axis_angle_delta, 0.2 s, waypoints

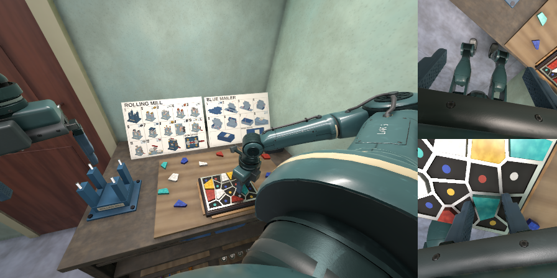R 267 -388 61, 0 0 -100, 3 -100 0, 41. L 414 44 336, 0 0 -100, 0 -100 0, 110. Base. Head -41 35. Camera 96 -58 533, 62 -54 -57, -66 -75 0

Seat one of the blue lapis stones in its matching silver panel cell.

right position: 0.0 0.0 0.0; rotation: 0.90 0.38 0.22 0.1; gripper: 4.9
left position: 0.0 0.0 0.0
base: 0.0 0.0 0.0
